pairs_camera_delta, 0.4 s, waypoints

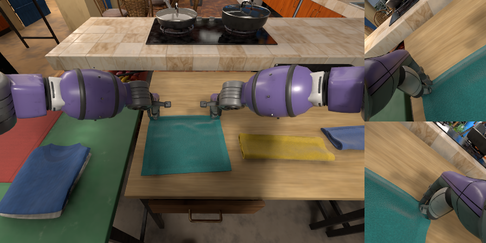R 130 -26 666, 0 65 76, 1 -76 65, 0, tips 16 42 122, 21 58 125, 4 56 124, -12 53 121. L -109 -27 665, 0 64 77, 0 77 -64, 0, tips 14 -36 125, 23 -49 125, 5 -50 126, -13 -47 122. Base. Head 0 49. Camera 1304, 0 -66 -75

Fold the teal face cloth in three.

R: position x=+0 y=-6 z=-13 rotation rx=+1.8 ry=+1.0 rz=-0.4 thumb thumb_x=+1 thumb_y=+14 thumb_z=-6 index index_x=+0 index_y=-10 index_z=-4 middle middle_x=+0 middle_y=-4 middle_z=-2 ring ring_x=+0 ring_y=+0 ring_z=+0 | L: position x=+0 y=-6 z=-13 rotation rx=+3.2 ry=-0.3 rz=-0.5 thumb thumb_x=+4 thumb_y=-24 thumb_z=-10 index index_x=-3 index_y=+14 index_z=-6 middle middle_x=+0 middle_y=+8 middle_z=-4 ring ring_x=+0 ring_y=-1 ring_z=+0 | base forward=+0 left=+0 turn_left=+0.0 | head pan=+0.1 tilt=+0.0
